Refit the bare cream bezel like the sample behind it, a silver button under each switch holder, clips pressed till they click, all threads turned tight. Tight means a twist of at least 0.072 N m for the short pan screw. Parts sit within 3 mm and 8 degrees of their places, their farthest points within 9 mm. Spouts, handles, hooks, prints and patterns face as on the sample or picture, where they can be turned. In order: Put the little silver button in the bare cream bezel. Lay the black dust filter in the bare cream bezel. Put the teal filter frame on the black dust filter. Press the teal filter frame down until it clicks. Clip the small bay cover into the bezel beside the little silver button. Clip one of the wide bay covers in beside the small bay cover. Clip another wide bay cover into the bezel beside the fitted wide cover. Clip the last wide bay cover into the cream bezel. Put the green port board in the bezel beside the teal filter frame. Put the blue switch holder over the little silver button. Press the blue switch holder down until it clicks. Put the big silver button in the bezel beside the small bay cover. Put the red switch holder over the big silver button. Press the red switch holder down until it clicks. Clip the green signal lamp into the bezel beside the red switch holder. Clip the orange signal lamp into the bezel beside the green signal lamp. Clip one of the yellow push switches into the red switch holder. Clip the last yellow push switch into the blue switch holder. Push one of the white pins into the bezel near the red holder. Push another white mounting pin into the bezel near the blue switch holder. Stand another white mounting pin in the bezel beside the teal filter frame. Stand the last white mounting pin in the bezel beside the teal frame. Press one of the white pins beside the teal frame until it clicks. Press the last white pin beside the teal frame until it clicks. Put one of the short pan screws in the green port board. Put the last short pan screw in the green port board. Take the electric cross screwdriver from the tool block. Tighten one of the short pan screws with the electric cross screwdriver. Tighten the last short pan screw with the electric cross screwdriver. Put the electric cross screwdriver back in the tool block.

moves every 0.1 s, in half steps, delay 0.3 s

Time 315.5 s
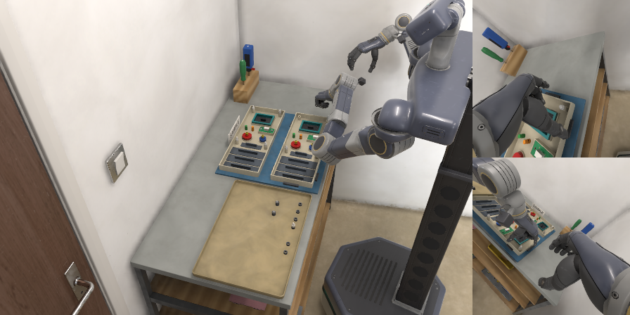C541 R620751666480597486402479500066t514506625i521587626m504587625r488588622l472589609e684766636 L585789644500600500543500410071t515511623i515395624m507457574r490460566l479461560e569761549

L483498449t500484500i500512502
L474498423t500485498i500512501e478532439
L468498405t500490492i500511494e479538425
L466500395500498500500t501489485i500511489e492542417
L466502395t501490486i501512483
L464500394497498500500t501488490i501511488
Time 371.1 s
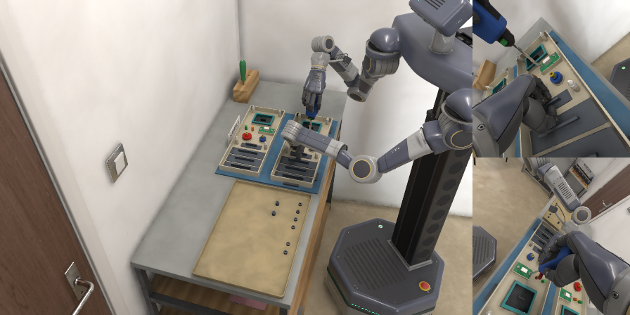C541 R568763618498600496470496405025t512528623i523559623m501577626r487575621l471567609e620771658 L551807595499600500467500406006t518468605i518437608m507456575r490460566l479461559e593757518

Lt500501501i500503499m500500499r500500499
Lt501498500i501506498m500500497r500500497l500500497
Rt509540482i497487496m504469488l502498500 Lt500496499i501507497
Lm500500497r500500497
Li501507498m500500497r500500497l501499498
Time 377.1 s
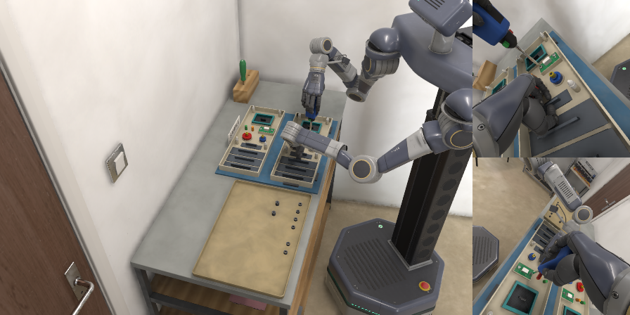C541 R568764617501600497470498405026t514526624i522559624m502575626r487572621l472565609e619771657 L551808595499600501467501406003t517466603i518439606m507456566r490458559l479459554e593757518

Rt505534487m503475490l503500499
hold
hold
Rl503501500
R498508499
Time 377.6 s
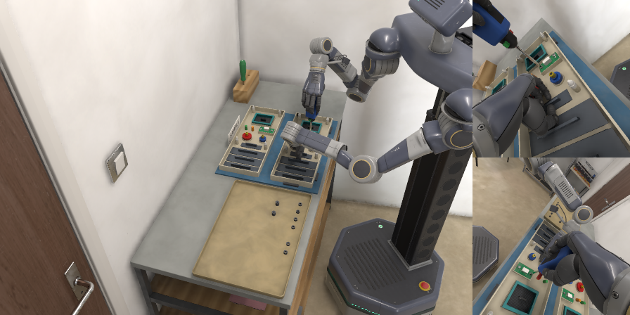C541 R568764617501600497470498405026t514526624i522559624m503575626r487572621l472566609e619771657 L551808595499600501467501406003t517466603i518439606m507456566r490458559l479459554e593757518

hold
hold
Rt509534487m502474490
Rt513536487i498499500l503499499
Rt519538486i499504501m500476491r500491498
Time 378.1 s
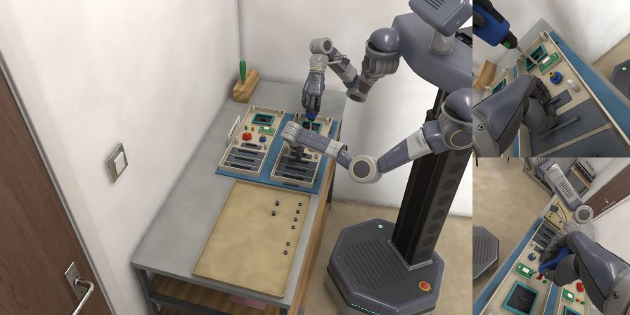C541 R568764617501600497470498405026t511526624i522558623m504576626r487574621l472568609e619771657 L551808595499600501467501406003t517466603i518439606m507456566r490458559l479459554e593757518

Rt521537487i499506502m500477492r500492498l502498500
hold
Rt522536487i499506502
hold
Rt523536487m500477491r499492499l501497500
Rt523536487i499506502
hold
Rt522536487l501497499
hold
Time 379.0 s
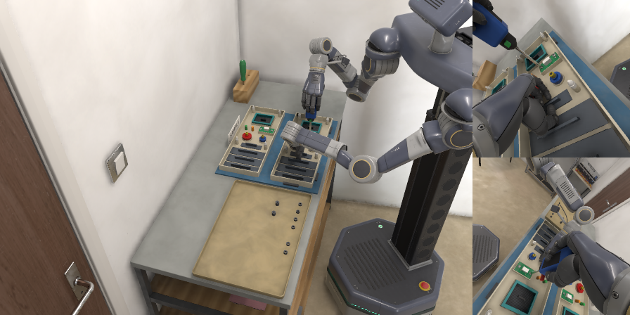C541 R568764617500600498472498404026t507524624i521554622m504575626r488576621l471572609e619771657 L551808595499600501467501406003t517466603i518439606m507456566r490458559l479459554e593757518

R500504500500502497500
R499500502500494497500
R499494502500488497500e491486516
R499490502498484499500m501476491l501497500
R500486500498484499500t518534487l502497500e488480521
R500482500500484500500e487476525
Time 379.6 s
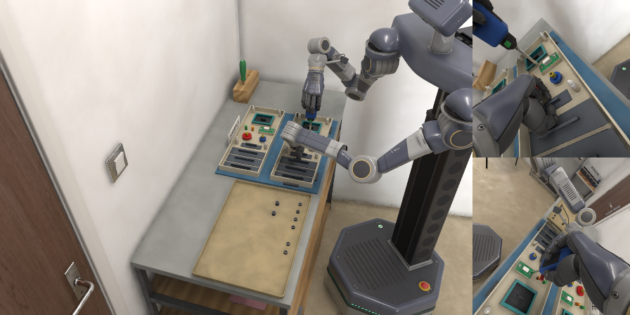C541 R568764618501600498478498402026t510524624i521555623m504575626r487576622l471571609e618770658 L551808595500600501467501406003t517466603i518439606m507456566r490458559l479459554e593757518

R501480498499482502500t502530488i499492496m501482495r501496499e485474527
R503480500499480502500t499528489i499492496r501496499e487474525
R502484501499480502500t499526490i499493497m502483495e489474522
R500494503500480500500t500527490i498492497m503482495e492478519 Ll500500499
R500500503500480500500t500531488i498491497m503480495l502499500e493482515 Lm500500499r500499499
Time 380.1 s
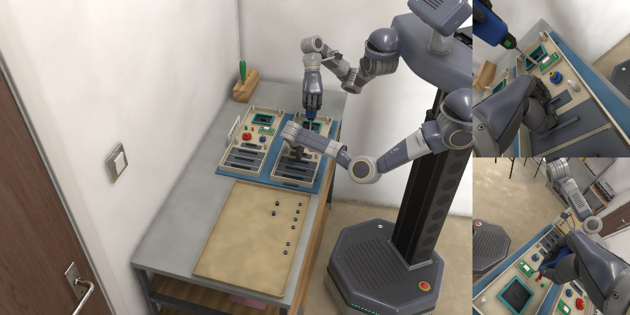C541 R567763619502600498497498400025t519528624i522558624m502576627r487575622l471568609e614765664 L551808595500600501466501406003t518466603i518439606m507456566r490458559l479459554e593757517

R500500503500480500500t501532487i498490496m502480494r501495499e491480516
R499498502500482500500t501531487
R500498500499488502500t501530488i499491496
Rt500529489
R501498498500500500500 Lm500500501
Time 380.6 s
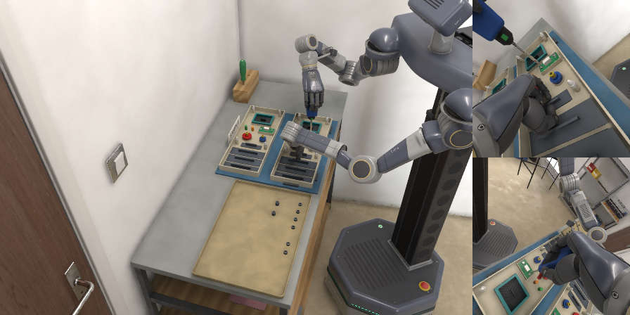C541 R567761619503600498516498401024t518528624i522558624m501577627r487575622l470568609e612759669 L551808595499600501467501406003t518466603i518439606m507456565r490458558l479459553e593757518

hold
hold
R512486495500512503500e521486515
R525478489499526504500e544478522
R537482484499532504500e556496508
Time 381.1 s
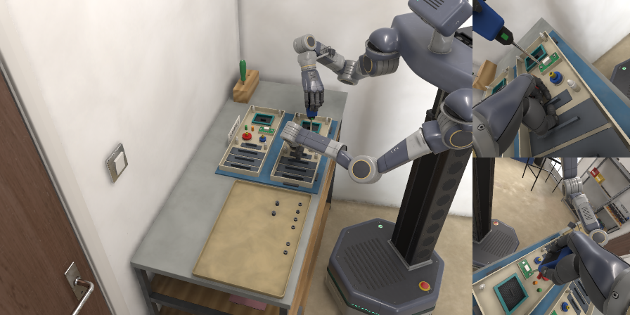C541 R567761620503600498520498402024t518528624i522558623m501576627r487575622l470568609e610758669 L551808595499600501467501406003t518466603i518439606m507456566r490458558l479459553e593757517

R545492481499534504500e560522485
R544504479499534504500i498492497l503499500e548552459
R535508483499530504500e523574433
R519506490499518502500e504552449
Re498516480
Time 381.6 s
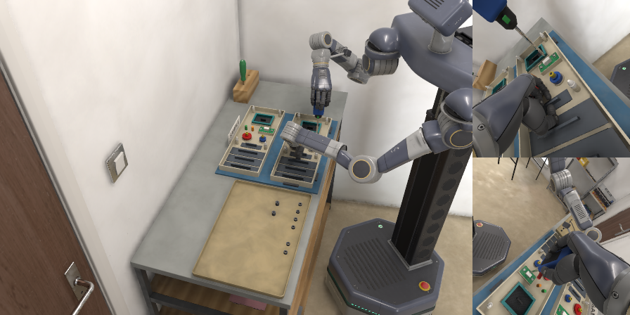C541 R575759616498600498495498400024t518528624i522558623m501576627r487575622l470568609e621758671 L551808595499600501467501406003t518466603i518439606m507456566r490458558l479459553e593757518

R501498498
hold
R501498498
R501500498
hold
R501500498
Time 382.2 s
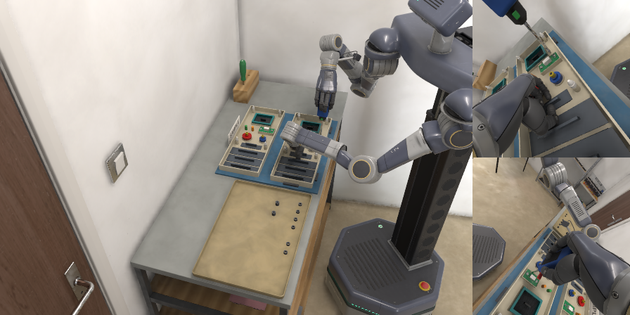C541 R579760614497600497484497401024t518528624i521558623m501576627r487575622l470568609e624768661 L551808595499600501467501406003t518466603i518439606m507456566r490458558l479459553e593757518

hold
hold
R501498498502500501500i499492497m504480494r500496499l504498500
hold
R500498500500498500500
R502496504500484500500e495490512
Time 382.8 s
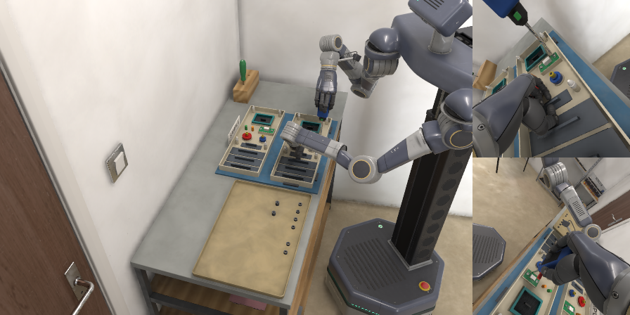C541 R579760614497600497484497401024t518528624i521558623m501576627r487575622l470568609e625769660 L551808595499600501467501406003t518466603i518439606m507456566r490458558l479459553e593757518

R505496507500472500500e493478523
R502498507500466500500e490472531
R499498504500464500500e484472531
R499498504500464500500e481470529
R499498504500468500500e484472526
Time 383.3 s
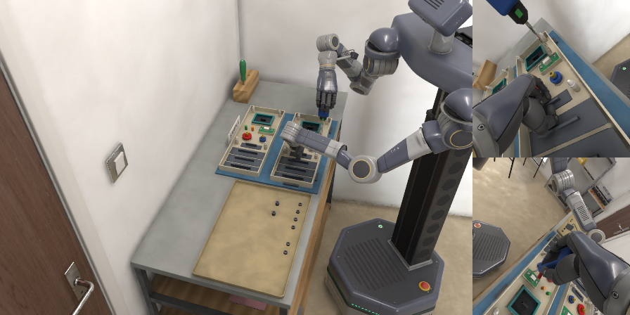C541 R579760615498600497498497400024t518528624i522558623m502577627r487575622l471568609e624766663 L551808595499600501467501406003t518466603i518439606m507456566r490458558l479459553e593757518

R499498502500480500500
hold
hold
hold
R500500500e508494506
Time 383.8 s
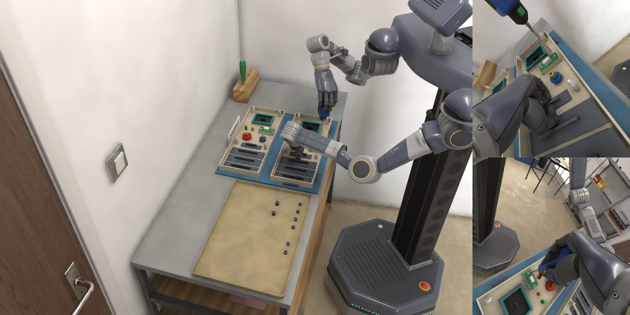C541 R579760617499600497524497403024t518528624i522558623m502577627r487575622l471568610e619759669 L551808595499600501467501406003t518466603i518439606m507456566r490458558l479459553e593757518

R498504499e511490509
R500504500e512488510
R500504500e512490508
R501504498e509496502
R501504498e506502500
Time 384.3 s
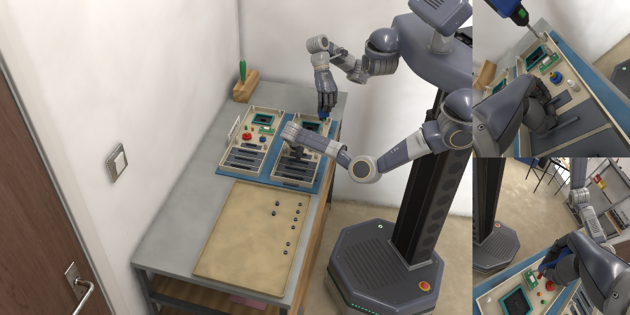C541 R579761617499600497524497403024t518528624i522558623m502577627r487575622l471568610e620758670 L551808595499600501467501406003t518466603i518439606m507456566r490458558l479459553e593757518

R501502498
R501502498
hold
hold
R501504498e506496502
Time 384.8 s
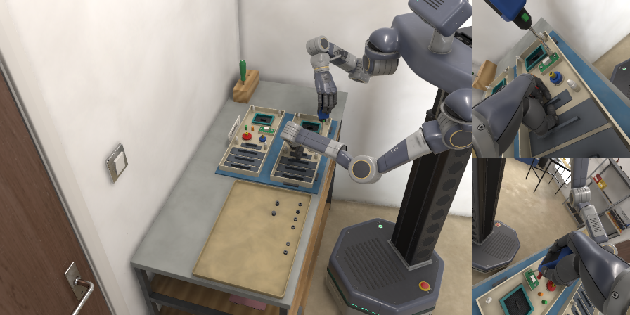C541 R579763617499600497524497403024t518528624i522558623m502577627r487575622l471568609e622757671 L551808595499600501467501406003t518466603i518439606m507456566r490458558l479459553e593757518

R501510498e512494505
R500510500502500501500e512492508
Re509492505
Rt500531487i498491497l504498499
hold
hold
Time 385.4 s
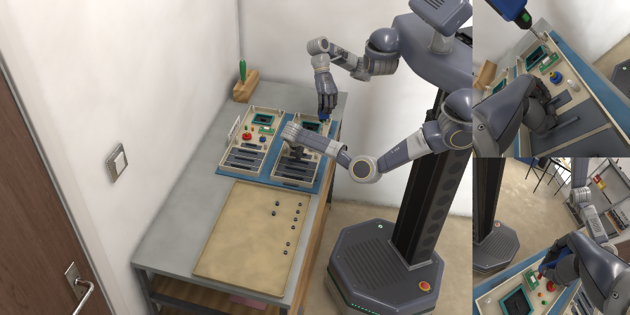C541 R579763616498600497524497403024t518528624i522558623m502576627r487575621l471568609e624756672 L551808595499600501467501406003t517466603i518439606m507456566r490458558l479459553e593757518

Rt501533486i499490496m502479493l505499500
R497510500
hold
hold
R500508500t500533486l504500499
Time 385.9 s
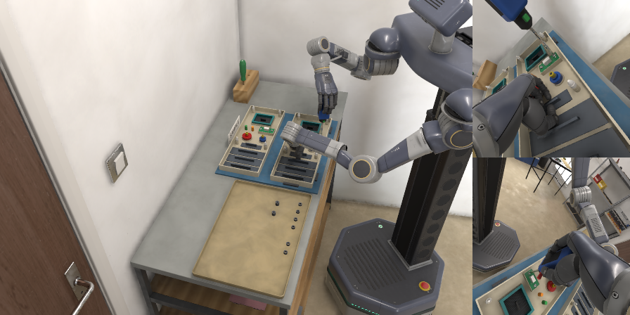C541 R579763616498600497524497403024t518528624i522558624m502577627r486575621l471568609e624755673 L551808595499600501467501406003t517466603i518439606m507456566r490458558l479459553e593757518

hold
hold
hold
R498508499
hold
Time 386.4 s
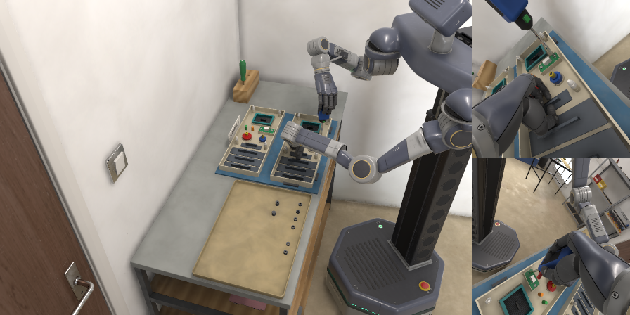C541 R579764616498600496524497403024t519528624i522558623m501576627r486575621l471568609e625755672 L551808595499600501467501406003t517466603i518439606m507456566r490458558l479459553e593757518

hold
hold
R497508500
hold
R500508500
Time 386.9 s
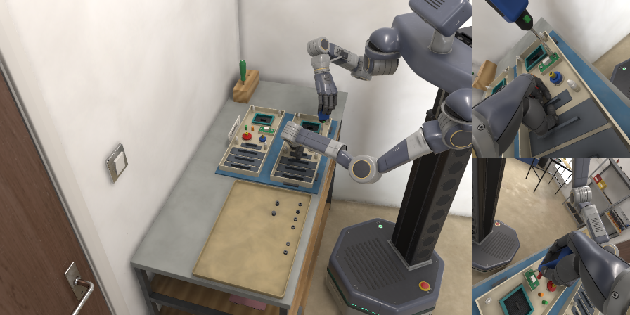C541 R579764616498600497524497403024t519528624i522558623m501576627r486575621l471568609e625756672 L551808595499600501467501406003t518466603i518439606m507456566r490458558l479459553e593757518

R500510500
hold
hold
hold
hold
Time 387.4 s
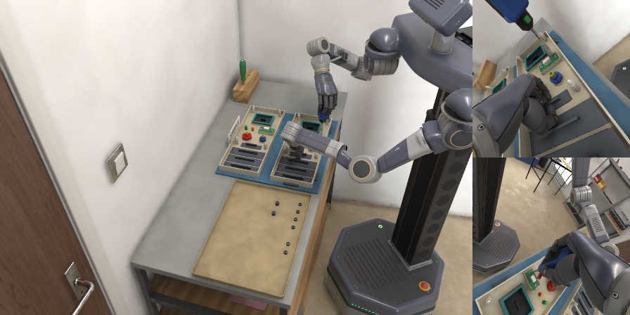C541 R579764616498600496524497403024t519528624i522558623m501576627r486575621l471568609e625756672 L551808595499600501467501406003t517466603i518439606m507456566r490458558l479459553e593757518

hold
hold
hold
hold
Rt499533486i498490496m503478493r501495499l503500500
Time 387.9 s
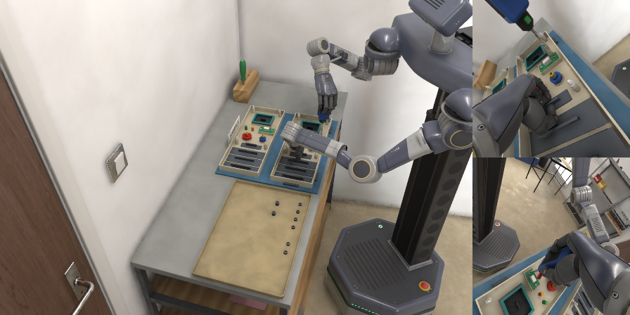C541 R579764617498600497524497403024t519528624i522558623m501576627r486575621l471568609e625756672 L551808595499600501467501406003t517466603i518439606m507456566r490458558l479459553e593757518

hold
hold
hold
hold
hold
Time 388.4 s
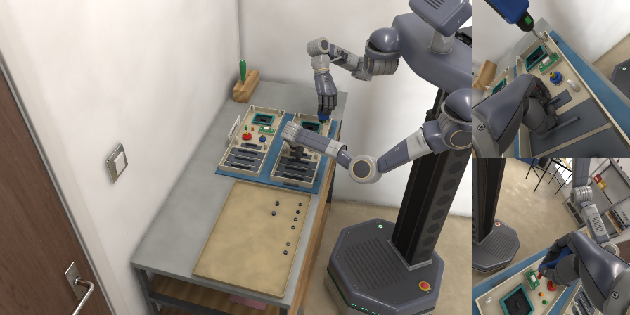C541 R579764617498600497524497403024t518528624i522558623m501576627r487575621l471569609e625756672 L551808595499600501467501406003t518466603i518439606m507456566r490458558l479459553e593757518

hold
Ri499492497m503479494r501495499
Rt505535486i499494498r500495499
Rt508536486i499497499m502480494r500495499l503497500
Rt511537486i499499500m501481495r499495499
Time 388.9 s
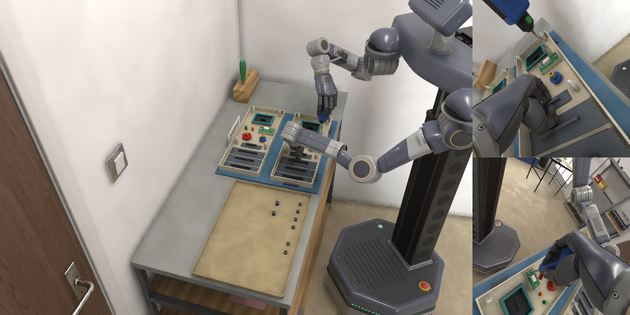C541 R579764617498600497525497403025t514526624i521556623m502576627r487576621l471571609e625756672 L551808595499600501467501406003t518466603i518439606m507456566r490458558l479459553e593757518

Rt513536486i500501500l502497500
Rt514536487
Lt500502503r500501501l500500501
Rt515535486r499495500
hold
Rt516537485i499500500m499480494l502497500
Rt510536484i499498499m499479493r499493499l502496499
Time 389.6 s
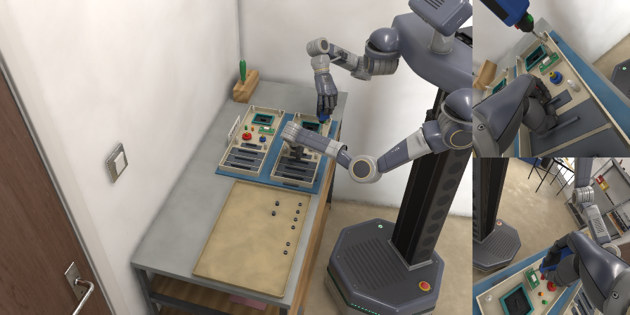C541 R579764617498600497526498403025t511525624i521554622m505577627r488579621l471573609e624756672 L551808595499600501467501406003t518466603i518439606m507456566r490458559l478459553e593757518

R498504499t492482507i500508503m499501502r500491500l501496500 Lm500500501
Ri500505502m500507504r501491500 Li500502501
hold
R501500498 Lm500500501r500500501
Ll501500501
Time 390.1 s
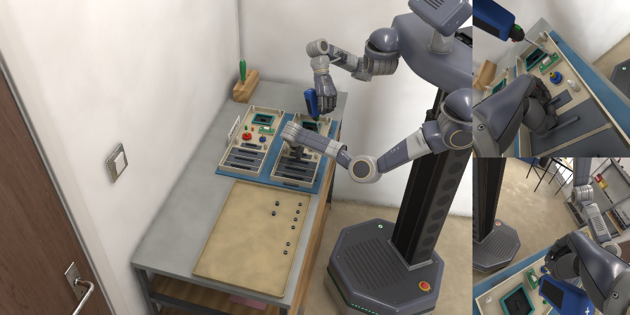C541 R578765617498600497524498403002t521544620i521561625m504560624r487570621l472568609e625756672 L551808595499600501467501406003t518466603i518439606m507456566r490459559l478459554e593757518

L501500498500500500500t500503503
Lm500500501
Lt500501502i500503500
hold
hold
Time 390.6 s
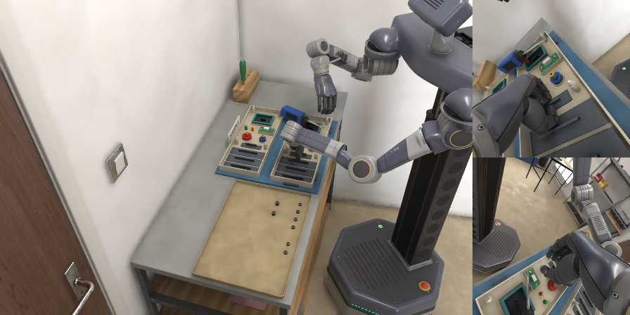C541 R578765617498600497524498403020t515529624i521564626m504564625r488565621l472567609e625756672 L551807595499600501467501406004t518467604i518440607m507456567r490458560l479459554e593757518

Lr500500501l500501501
Lm500500501
Lr500501501
R501496498500496500500 Li500501499m500500502r500501502l500500501
R503492500500488500500e488486511 Ll500500502
R502488501500484500500e486472520 Lm500500502
R502488501499482502500e485468521 Lt499502502
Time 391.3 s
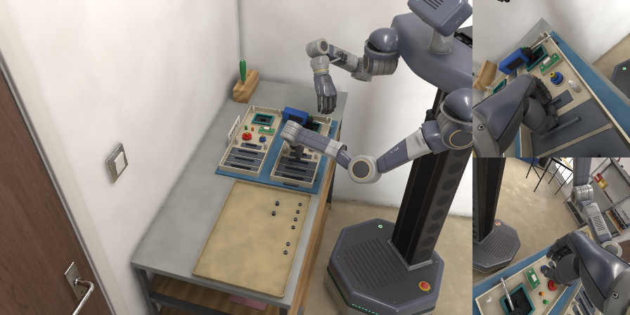C541 R578765617498600497524498403020t515529624i521564626m504564625r488565621l472567609e625756672 L551807595499600501467501406004t518467605i518440608m507456569r490459561l479460555e593757518

R502488501499482502500e482468519 Lr499500501
R502488501500482500500e480470517 Li500501500m500500501
R499490502500482500500e479470516 Lr500500501
R500494500500482500500e481472513 Lt500502501l501500501
R500498500500484500500
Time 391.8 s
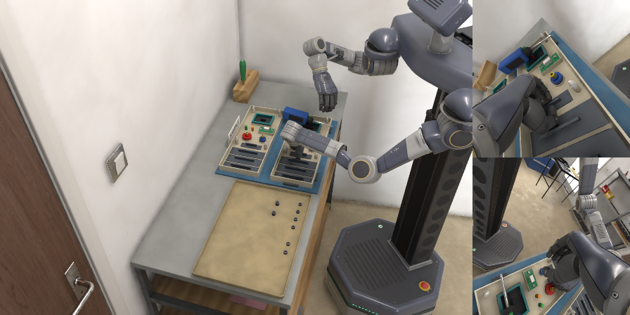C541 R578763617498600496537497407020t515529624i521564626m504564625r488565621l473567609e621750676 L551807595499600501467501406004t518467605i518440608m507456571r490460563l478460557e593757518

hold
Lm500500501
hold
hold
hold
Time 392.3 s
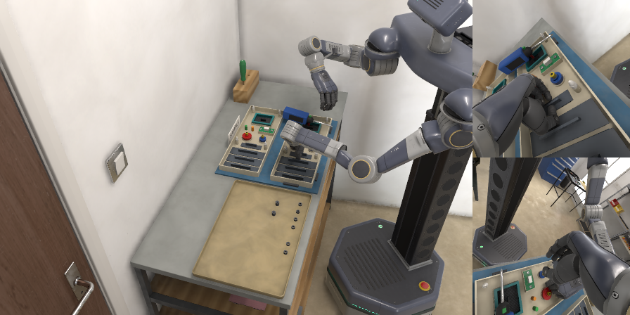C541 R578761618499600496550497413020t515529624i521564626m504564625r488565621l472567609e617744679 L551807595499600501467501406004t518467604i518440608m507456572r490460564l479460558e593757518

hold
R504500498
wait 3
R493500505502506494500t500493500i500507500m500507500r500507500l500507500e497480510
R483502514506512490500t500485500i500516500m500515500r500514500l500516500e493464515
R473504522510516485500t500482500i500518500m500517500r500517500l500517500e487454518
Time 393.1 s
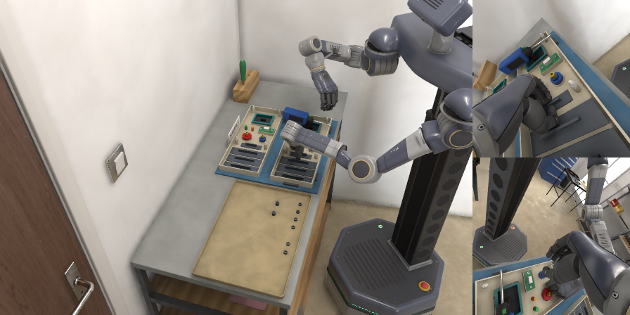C541 R578761618499600496550497413020t515529624i521564626m504564625r488565621l472567609e617745679 L551807595499600501467501406004t518467604i518440608m507457572r490460564l479460558e593757518

R470504527510520482500m500512500e485446518
R465504528510524479500l500505500e483444517
R464506530509524477500e474454509
R463506529508524475500e475460508
R463506532507524477500e472456505
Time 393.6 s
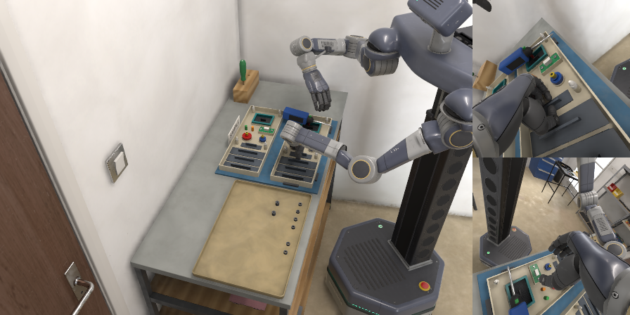C541 R572762623512599502537497407056t515511625i521583626m504582625r488583621l472585609e615735683 L551807595499600501467501406004t518467604i518440608m507457572r490460564l479460558e593757518

R463506532507524477500e470468501
R463506532507524477500e473484498
R464508530504524477500
R466510531502524476500 L501500496
R466514531502524476500 L501480496
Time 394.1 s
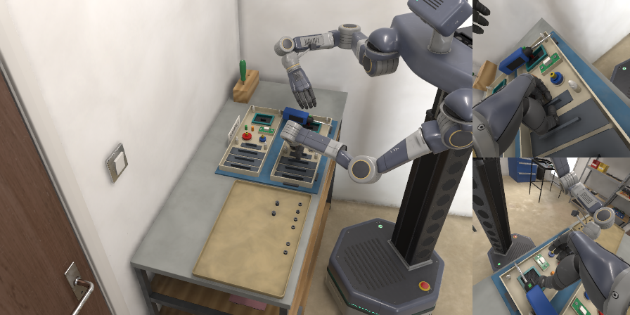C541 R562764632536593503514498401058t515510624i521583626m504583625r488583621l472586610e608724684 L551807595499600501467501406004t518467604i518440608m507457572r490460564l479460558e593757518

R469518531502524476500 L504458501500498500500
R473524529499524476500 L520440514500492500500i500500499r500500501
R477530528497524476500e471512488 L542438530500488500500t500501501i500497500m499500501l500501501
R481534526497524476500 L561456549498486499500t500502501i500496500m499500502r500500502
R482538524497524476500 L573480559498486499500m500500502
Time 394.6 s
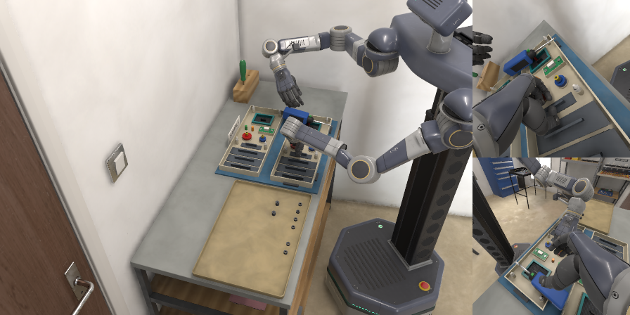C541 R553768641557582493490499401058t515510624i521583626m504583625r488583621l472586610e600724682 L551801596499600501468501405005t518469606i518440608m507456572r490460564l479460558e593756517

R485540524495522478500 L578502563500486500500l500500501
R488540521494520479500 L572518558500486500500e517516517
R489538517496516483500 L552530541500490500500
R491534514498512490500 L529536522500494500500
R496520507 L515526507
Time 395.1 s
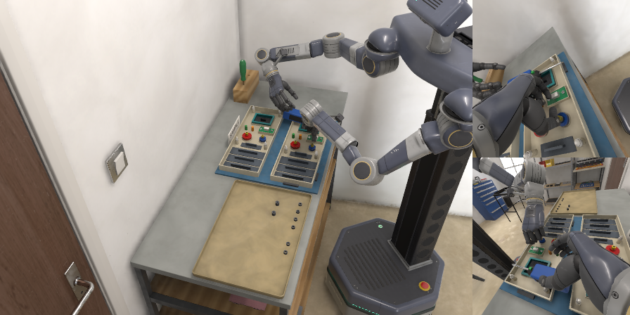C541 R548778647570567475468499405058t515510624i521583626m504583625r488583621l472586610e593730679 L568795610500600500480500402009t518470607i518436608m506457574r490460566l479461560e596760519

L506508500
hold
R504498498500500500500
hold
hold
